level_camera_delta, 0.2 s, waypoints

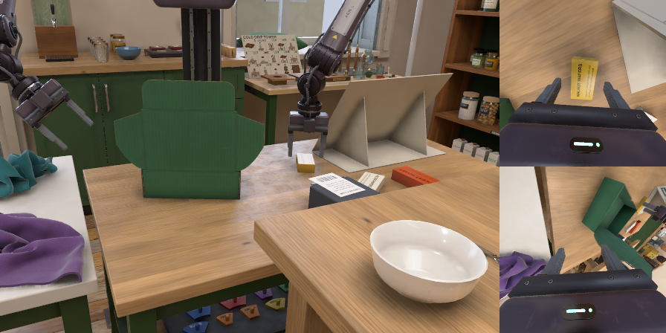R -401 315 940, 70 71 -5, 61 -56 56, 70. L 181 436 1178, 0 100 0, 100 0 -4, 82. Base. Camera 484, 1 38 92, 100 -3 0

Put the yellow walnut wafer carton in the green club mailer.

R501500499 L500526500500500501460 B500500500
